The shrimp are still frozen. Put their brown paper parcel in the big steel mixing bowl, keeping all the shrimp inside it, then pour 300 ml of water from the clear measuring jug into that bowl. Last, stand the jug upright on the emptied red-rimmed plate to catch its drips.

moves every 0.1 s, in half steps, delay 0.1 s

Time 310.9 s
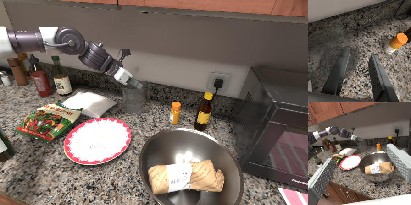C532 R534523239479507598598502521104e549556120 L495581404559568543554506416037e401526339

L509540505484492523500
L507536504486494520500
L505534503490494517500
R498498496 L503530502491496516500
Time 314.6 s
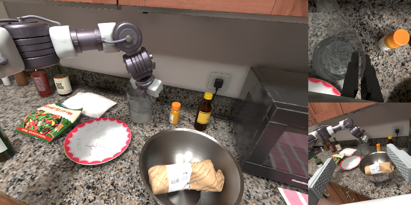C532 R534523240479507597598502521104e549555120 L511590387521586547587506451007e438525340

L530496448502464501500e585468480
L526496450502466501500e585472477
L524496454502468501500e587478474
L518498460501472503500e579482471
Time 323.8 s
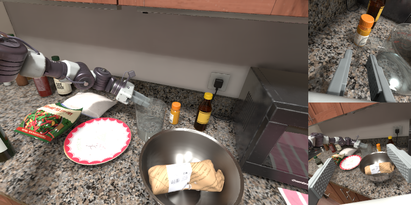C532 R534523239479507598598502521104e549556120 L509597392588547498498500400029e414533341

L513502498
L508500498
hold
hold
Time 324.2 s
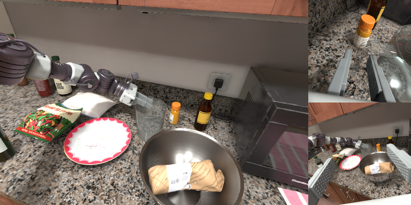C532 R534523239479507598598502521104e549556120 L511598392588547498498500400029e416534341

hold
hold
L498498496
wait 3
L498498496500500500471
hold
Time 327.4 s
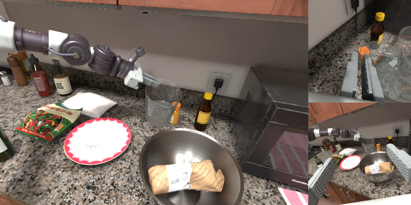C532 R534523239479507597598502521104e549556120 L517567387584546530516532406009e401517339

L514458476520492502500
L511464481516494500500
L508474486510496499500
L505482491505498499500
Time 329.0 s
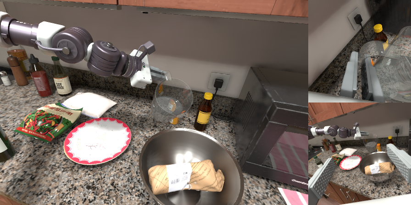C532 R534523239479507597598502521104e549556120 L522556377579537548518561423009e402514339

L508470458523500504500
L508468461521502503500
L506474466519502504500
L504478472515500502500
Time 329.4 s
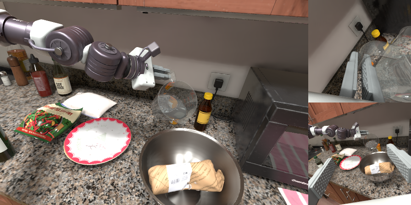C532 R534523239479507597598502521104e549556120 L524551370578532554515574434009e404513339

L502484480512500502500
L502488485511500502500
L501490487509500501500
L500492488509500501500
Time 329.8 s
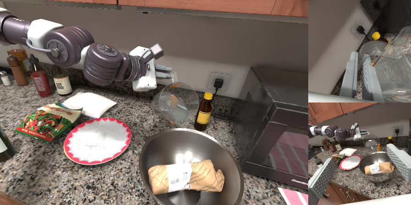C532 R534523239479507597598502521104e549556120 L524549367577528557514580441009e406512340

L499492490508500502500
L500492488508500502500
L501490487509500501500
L500492488509500501500
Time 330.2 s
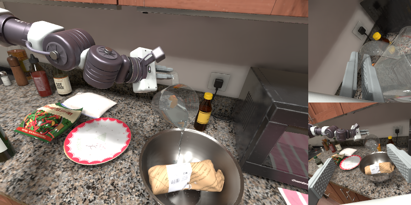C532 R534523239479507597598502521104e549556120 L525548365577526559512584447009e407512340

L500490488509500501500
L500490488509500501500
L501492487508500502500
L501492487508502502500
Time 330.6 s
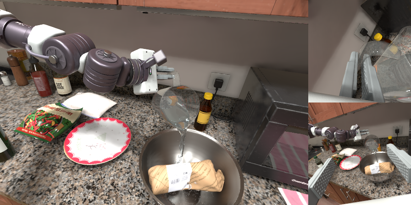C532 R534523239479507597598502521104e549556120 L525548363576523560511587453009e408513340

L500490488509500501500
L500490488509500501500
L501490487509500501500
L502490485509500501500
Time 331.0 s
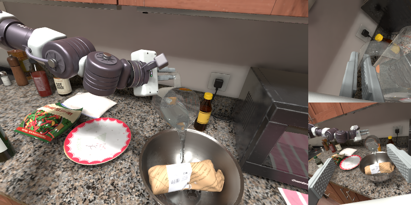C532 R534523239479507597598502521104e549556120 L526546361576520562510590459009e409513340

L499492486508500502500
L501492487508500502500
L500492488509500501500
L501494487509502501500
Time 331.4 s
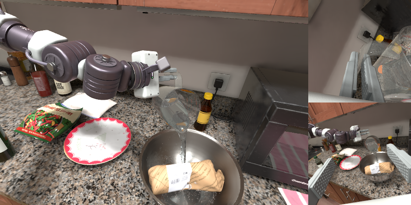C532 R534523239479507598598502521104e549556120 L526546359576517563508593464009e411513341

L500492488509502501500
L500492488506500501500
L501494491504500500500
hold
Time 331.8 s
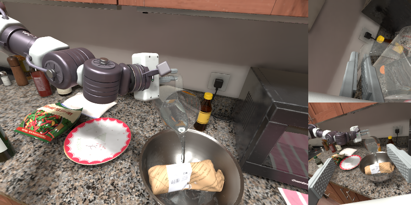C532 R534523239479507597598502521104e549556120 L526545357576515563507595469009e412514341

L498496496
hold
hold
hold
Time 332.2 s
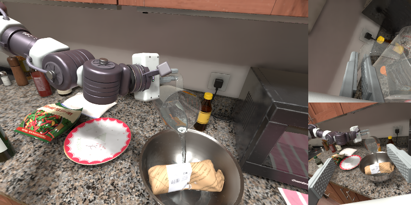C532 R534523239479507597598502521104e549556120 L526545357576515563507595469009e412515341

hold
hold
hold
hold
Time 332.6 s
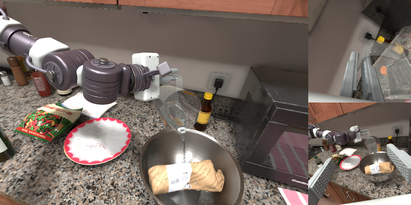C532 R534523239479507597598502521104e549556120 L526545357576515563507595469009e412515341

hold
L498496499
L497498501498500499500
L496500507492500498500
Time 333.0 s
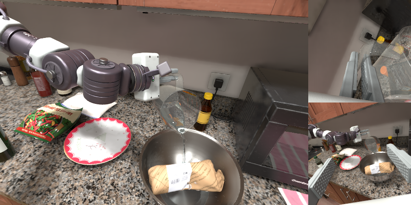C532 R534523239479507598598502521104e549556120 L526545358576515563507595468009e412514341

L495502513486500497500
L493506521480500495500
L490512526476500493500
L489512531472498493500
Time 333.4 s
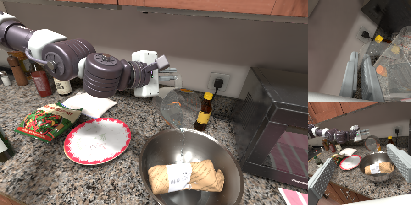C532 R534523239479507598598502521104e549556120 L526547362577521560510589455009e408513340

L489512531470498492500
L489514531470500492500
L488518532470500492500
L487522534470500492500
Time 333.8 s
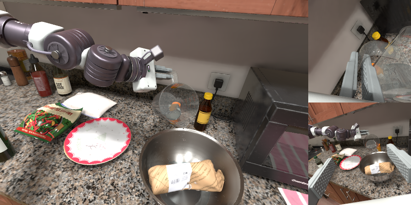C532 R534523239479507597598502521104e549556120 L524551369578530555515576437009e404514340

L487524539468500491500
L486526540469500494500
L486524540469498494500
L489520535474498492500
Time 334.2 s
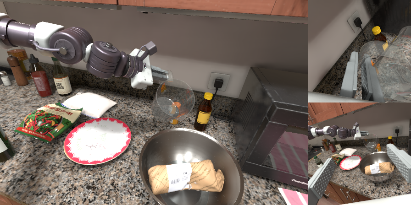C532 R534523239479507597598502521104e549556120 L522557378580539547518559421009e402516339

L490514529479500493500
L493506517484500496500
L495502509489500498500
hold
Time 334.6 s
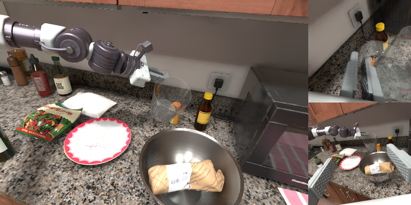C532 R534523239479507597598502521104e549556120 L520560383581542542520548414009e401516339

L499496497498500499500
hold
hold
L498496496498500499500
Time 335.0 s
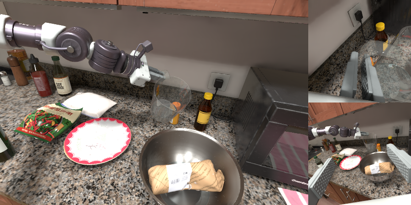C532 R534523239479507597598502521104e549556120 L520560383581542542520548414009e402516339

hold
hold
hold
hold
